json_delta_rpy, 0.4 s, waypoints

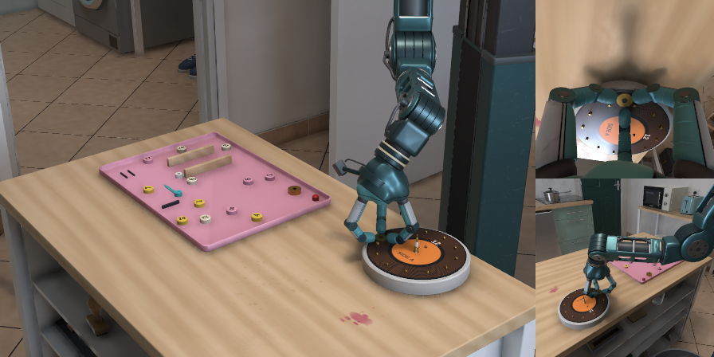R 248 398 28, 0 0 -100, -97 -22 0, 25, tips 0 -21 136, 18 10 136, -18 10 136. Base. Camera 684 1746 860, -15 -88 -45, -98 18 -2

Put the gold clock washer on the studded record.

{"arm": {"position": {"x": -0.1, "y": 0.0, "z": -1.1}, "rotation": {"roll": 0.0, "pitch": 0.1, "yaw": 0.0}, "grip": 0.10, "thumb": {"thumb_x": 0.0, "thumb_y": 6.0, "thumb_z": 0.0}, "index": {"index_x": -4.0, "index_y": -3.0, "index_z": 0.0}, "middle": {"middle_x": 4.0, "middle_y": -2.0, "middle_z": 0.0}}}
